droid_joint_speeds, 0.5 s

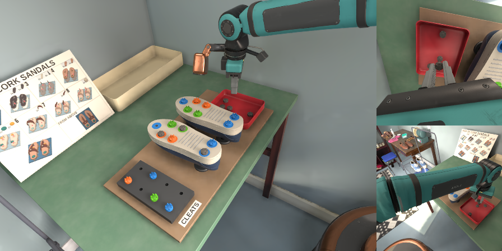R joints -3 9 98 0 73 -31, 737 38 114, 0 1 -100, -55 83 1, 19. Camera 280 603 610, 59 -44 -67, -67 -74 -10

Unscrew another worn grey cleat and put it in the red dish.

[0.02, 0.06, 0.16, -0.01, -0.21, 0.16, 1.00]
